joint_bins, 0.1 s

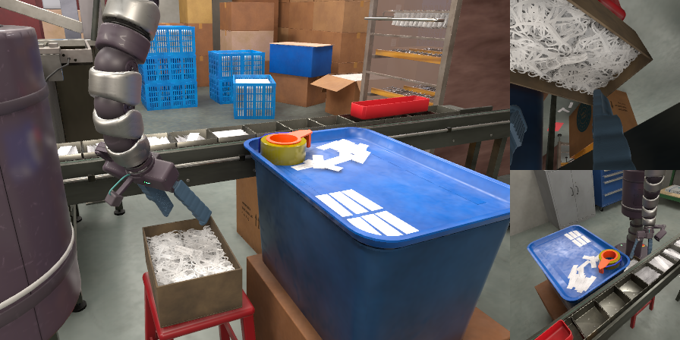R joints -7 29 8 31 -6 -21 -2, 509 25 599, 54 2 -84, 3 100 5, 96. Torso joints 223. Camera -233 -494 1056, 86 34 -37, 37 -93 1

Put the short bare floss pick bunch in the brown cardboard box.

129 127 128 129 128 128 128 211 128
